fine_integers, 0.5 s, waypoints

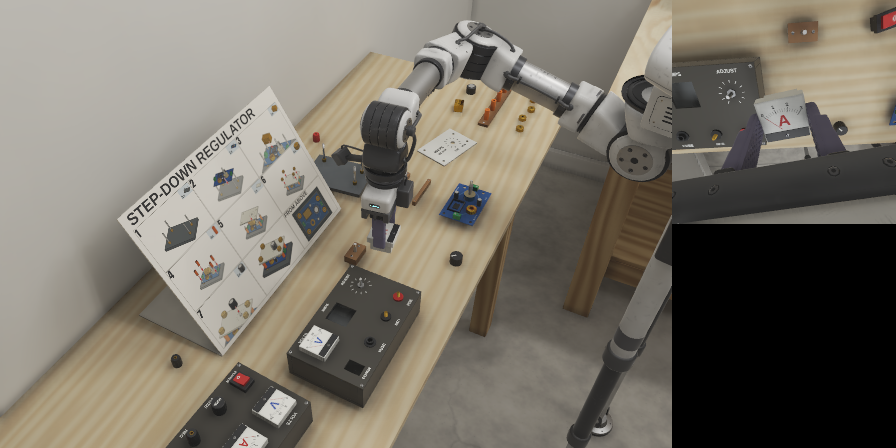R 518 409 138, 0 0 -100, 34 -94 0, 47. Base. Camera 44 1054 930, 48 -53 -70, -76 -65 -4
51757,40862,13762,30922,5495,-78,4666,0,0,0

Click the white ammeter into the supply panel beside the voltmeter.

49918,53073,12762,31330,3380,56,3666,-9,8,-1
